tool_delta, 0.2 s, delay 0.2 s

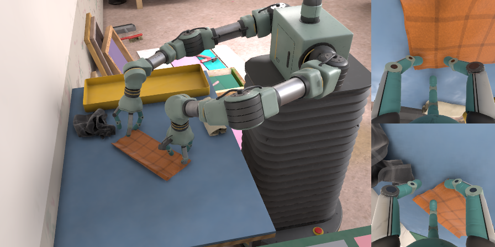R -282 935 1161, -23 96 -19, 92 15 -35, 54, tips 0 -35 146, 30 18 146, -30 18 147. L -69 941 1007, -5 99 13, -98 -7 20, 50, tips 0 33 146, 28 -16 146, -28 -16 146. Base. Camera 961, -3 62 78, 100 5 0

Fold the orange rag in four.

R512511499500500500504t500500500i506500502m500500500 L490486501500500500505t500500500i504496502m499500500 B500500500
